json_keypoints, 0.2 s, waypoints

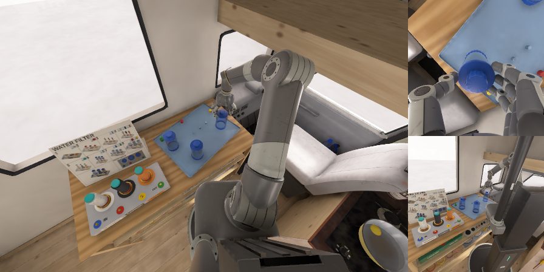R 667 -9 181, 0 0 -100, 6 100 0, 78, tips 0 -50 176, 30 41 178, 0 51 178, -30 40 178. Base. Camera 10 153 898, 55 -2 -84, -5 -100 0
{"arm": {"points": [667.0, -9.4, 301.0, 664.2, -57.9, 180.9, 670.5, 39.5, 181.1], "thumb": [0.0, -50.1, 175.6], "index": [30.3, 40.9, 177.9], "middle": [0.0, 50.8, 177.8], "ring": [-30.3, 40.1, 177.7]}, "base": [0.0, 0.0, 0.000]}

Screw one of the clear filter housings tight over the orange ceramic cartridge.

{"arm": {"points": [667.7, -9.7, 310.5, 665.0, -50.8, 190.4, 670.4, 31.7, 190.6], "thumb": [0.0, -31.7, 172.9], "index": [30.3, 30.3, 176.1], "middle": [0.0, 40.0, 176.9], "ring": [-30.3, 29.6, 175.9]}}
